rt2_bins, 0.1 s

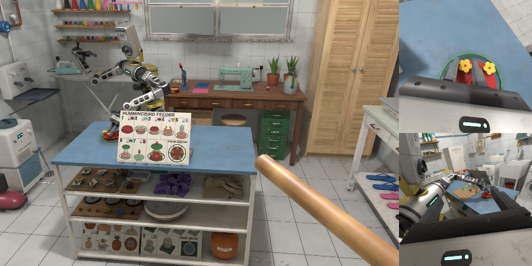R 366 -155 446, -22 97 -7, 97 23 6, 110. L 466 529 59, 70 14 -70, 19 -98 0, 29. Base. Camera 952 2350 880, -50 -76 -42, -84 55 0

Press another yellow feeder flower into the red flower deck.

0 128 128 128 128 128 128 0 129 128 131 128 128 128 254 128 128 128
